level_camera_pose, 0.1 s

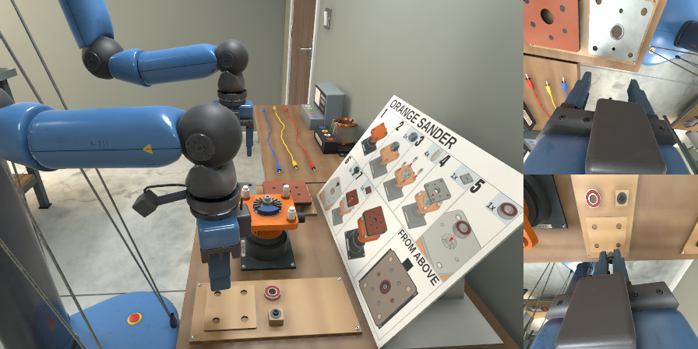R -57 365 357, 0 100 0, 24 0 -97, 12. L -66 340 757, -1 100 0, -100 -1 -7, 68. Base. Camera 443, 1 47 88, 100 -2 0
R486591339500600500524500403012 L483585439499600500400499493068 B500500500

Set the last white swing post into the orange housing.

R488582348500600500543500410000 L484585439
